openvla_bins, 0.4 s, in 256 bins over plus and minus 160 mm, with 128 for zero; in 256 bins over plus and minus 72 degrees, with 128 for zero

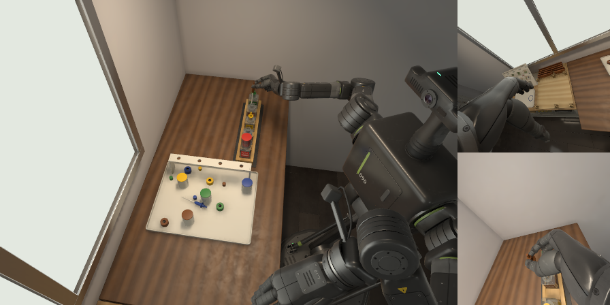R 121 -307 1401, -82 12 56, 35 -68 65, 0, tips 19 36 124, 20 57 125, 6 45 63, -10 43 56, -22 42 51. L 106 253 555, 0 62 79, 96 -22 17, 96, tips 15 12 123, 21 -106 124, 4 -106 125, -13 -107 122, -28 -104 102. Base. Camera 1154, 0 -61 -79

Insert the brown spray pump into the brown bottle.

128 132 133 130 131 126 0 128 128 128 128 128 128 128 128 128 128 128 128 128 128 128 128 128 128 128 128 128 255 128 128 128 128 128 128 128 128 128 128 128 128 128 128 128 128 128 128
